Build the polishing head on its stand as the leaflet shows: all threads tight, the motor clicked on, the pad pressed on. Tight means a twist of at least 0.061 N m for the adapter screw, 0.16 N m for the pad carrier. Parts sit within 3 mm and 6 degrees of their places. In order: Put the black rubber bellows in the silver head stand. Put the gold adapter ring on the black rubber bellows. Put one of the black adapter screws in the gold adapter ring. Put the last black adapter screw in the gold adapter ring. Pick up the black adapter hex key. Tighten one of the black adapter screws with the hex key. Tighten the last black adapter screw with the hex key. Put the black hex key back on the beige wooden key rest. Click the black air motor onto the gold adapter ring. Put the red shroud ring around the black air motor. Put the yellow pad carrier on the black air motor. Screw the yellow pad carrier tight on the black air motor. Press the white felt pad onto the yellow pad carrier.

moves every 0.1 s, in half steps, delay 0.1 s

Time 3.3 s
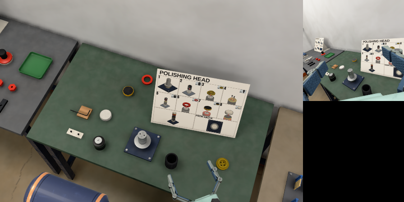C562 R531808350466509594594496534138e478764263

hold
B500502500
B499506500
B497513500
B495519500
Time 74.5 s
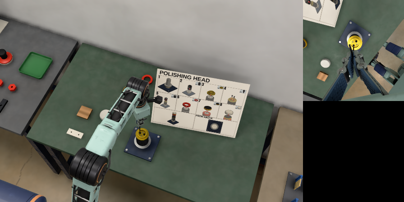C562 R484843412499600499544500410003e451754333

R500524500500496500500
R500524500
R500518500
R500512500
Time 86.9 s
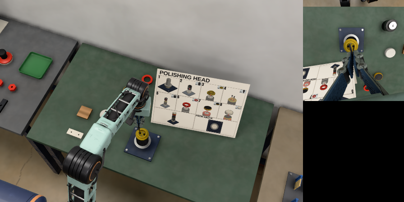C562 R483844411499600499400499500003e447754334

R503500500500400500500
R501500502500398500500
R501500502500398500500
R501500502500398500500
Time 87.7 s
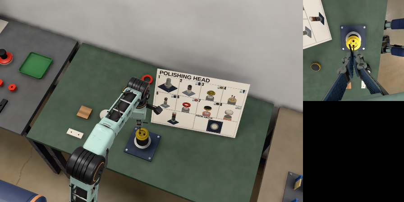C562 R484844412499600499500499400003e449754334

R498500501500442500500
R500500500
hold
R500500500500500500500
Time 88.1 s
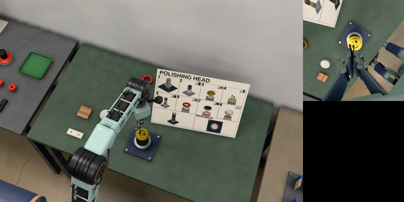C562 R484844412499600499544500410003e450754334

hold
R500502500
R500512500500498500500
R500522500500496500500
R500522500
R500518500
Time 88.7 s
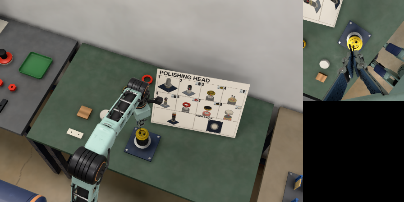C562 R484846412499600499545499411003e450755334

R500514500
R500510500
R500508500
R500506500500508500500
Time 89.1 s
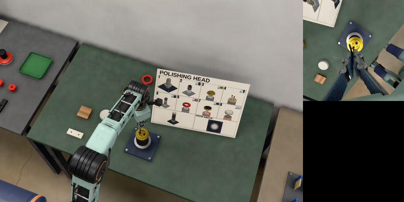C562 R484850412499600499545500411003e451755335

R500504500500546500500
R502504499500586500500
R500504497500604500500
R500504497500608500500
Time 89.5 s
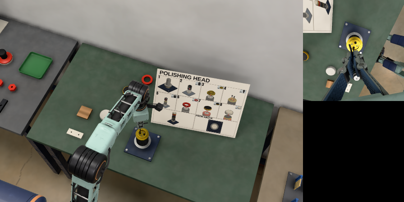C562 R484850412499600499513499401003e450755335

R499504498500610500500
R499504498500606500500
R499504498498608501500
R497504497498610501500
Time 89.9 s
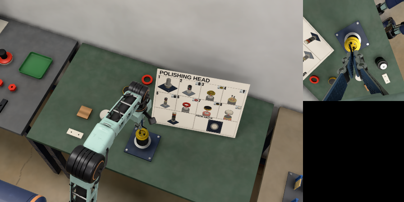C562 R484850411499600500437499423003e449755335

R496504498500608500500
R496504498499608498500
R497504500498608501500
R498504501498608501500
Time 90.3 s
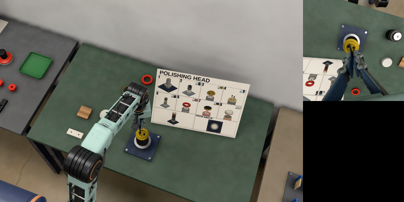C562 R483850411500600500400500495003e447754336

R497504500498610501500
R496502501500608500500
R497504500500610500500
R498504501500608500500
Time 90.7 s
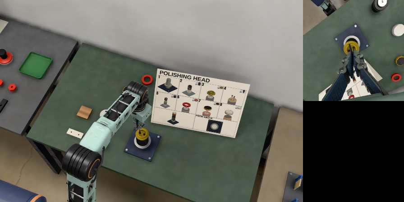C562 R483850411500600499428500570003e446754336

R498502501498608501500
R500502503498608501500
R500502503500608500500
R498502501500606500500
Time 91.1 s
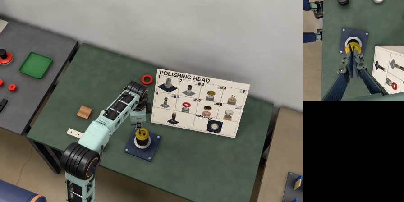C562 R483850412499600499503501600003e444755338

R500502503500608500500
R500502503500608500500
R501502502500606500500
R501502502502606499500
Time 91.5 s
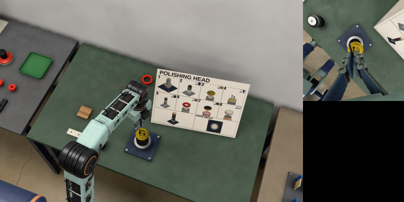C562 R483850412499600499568501573003e443755339

R501504502500610500500
R501502502500598500500
R500490500500550500500
R500478500500498500500
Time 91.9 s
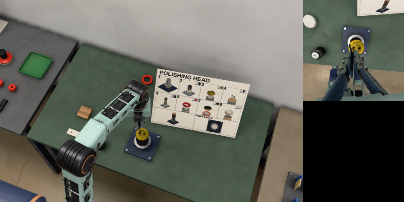C562 R484850412499600499600501492003e441755340

R500470500500472500500
R500474500500460500500
R498484501500434500500
R497494500500410500500
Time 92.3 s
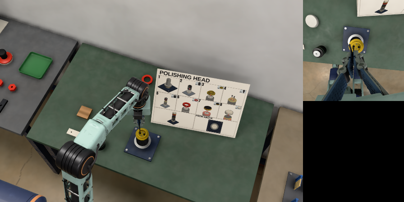C562 R483845412499600499600501506003e441755339

R499500498501402502500
R499500498501398502500
R499500498500398500500
R499500498500398500500
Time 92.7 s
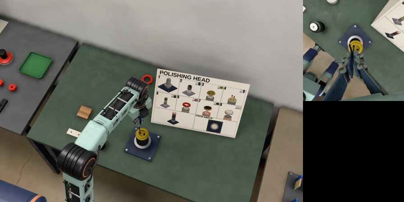C562 R483844412499600500570501571003e443754337

R499500498500398500500
R500500497500400500500
R500498497500398500500
R500498497498396501500
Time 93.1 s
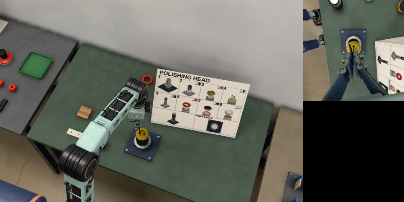C562 R483844412499600500500500600003e444754336

R500500497498398501500
R502502499500400500500
R502500499501400502500
R502500499501398502500
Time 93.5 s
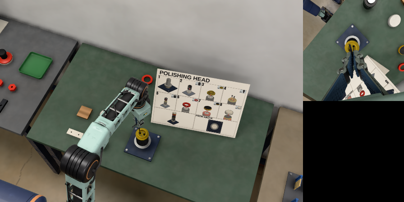C562 R483844411499600499429500570003e445754335

R503500500500398500500
R503500500500398500500
R502500499500400500500
R503500500500398500500
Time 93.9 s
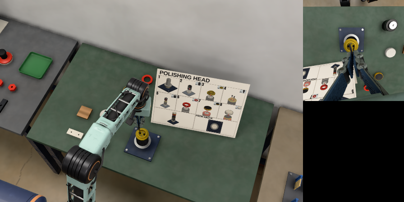C562 R483844411499600499400499500003e446754335

R503498500500396500500
R501500502500396500500
R501500502500398500500
R501500502500400500500
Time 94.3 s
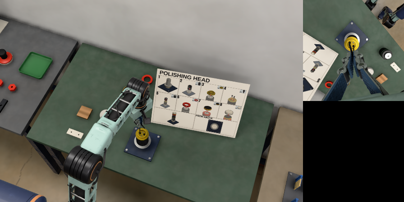C562 R484844411499600499430499429003e447754335

R501500502501398502500
R500498503501400502500
R500498503500400500500
R500500503500404500500
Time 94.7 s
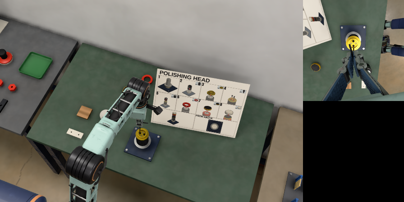C562 R484844412499600499498499400003e449754334

R498500501500440500500
R500500500
hold
hold
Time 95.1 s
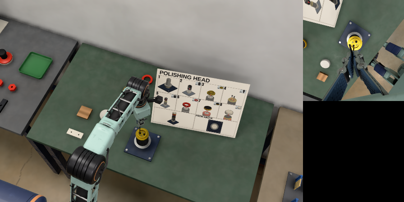C562 R484844412499600499544499410003e450754334

R500512500500500500500
R500524500500498500500
R500526500
R500518500
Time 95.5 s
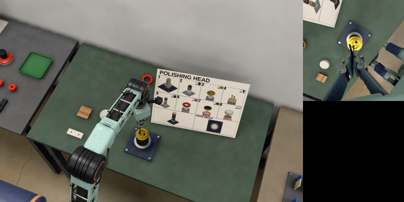C562 R484847412499600499544499410003e450755335

R500512500
R500508500
R500508500
R500508500500508500500
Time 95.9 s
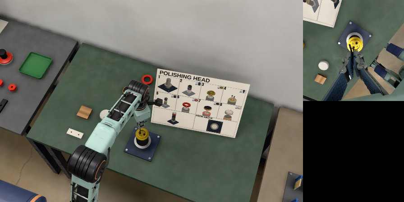C562 R484850412499600499544499410003e450755336

R502504499500542500500
R500504497500580500500
R500504497500598500500
R500504497500602500500
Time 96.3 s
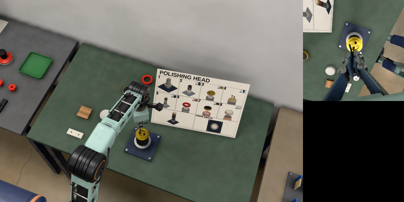C562 R484850412499600499515500401003e450755336

R500504497500602500500
R499504498499602498500
R499504498497602500500
R497502497498602501500
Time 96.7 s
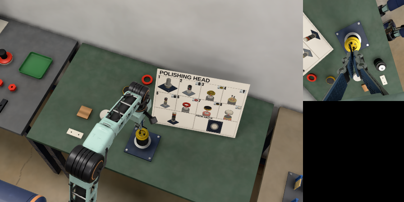C562 R484850411499600500442499419003e448755336

R497502497500602500500
R496502498500602500500
R497502500498600501500
R497502500498604501500
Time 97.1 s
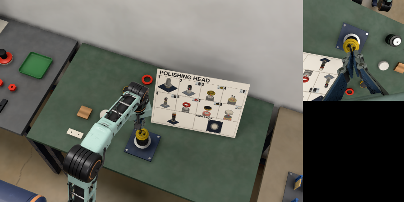C562 R484850411499600500402499482003e447754336

R497502500498602501500
R497502500500600500500
R497502500500600500500
R497502503498600501500
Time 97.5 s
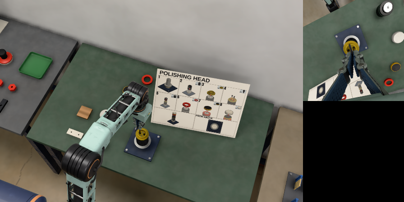C562 R483850411499600500418499557003e445754336

R497502503498602501500
R500502503498600501500
R498502501500600500500
R500502503500600500500
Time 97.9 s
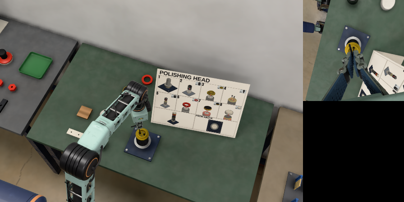C562 R483850412499600499481501598003e444755338

R500502503500598500500
R500502503500600500500
R501502502500600500500
R501500502500592500500
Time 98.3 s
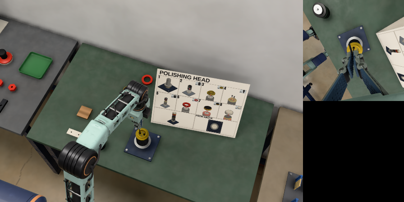C562 R483850412499600499555501584003e443755339

R500490500500546500500
R500478500500498500500
R499470498500472500500
R500474500500460500500
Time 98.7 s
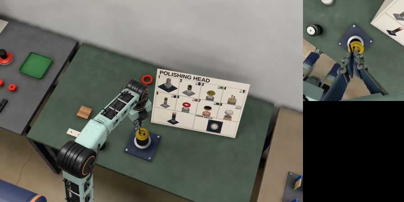C562 R483848412499600499581501559003e442755339

R500484500500444500500
R499494498500430500500
R499498498500424500500
R499498498498422501500
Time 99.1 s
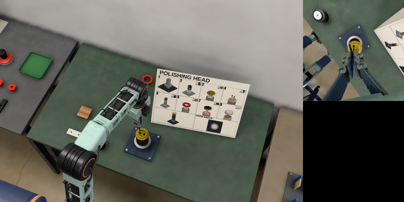C562 R483844412499600499550501586003e442754337

R500498497498424501500
R500500500500428500500
R500500500501456502500
R500500500500486500500
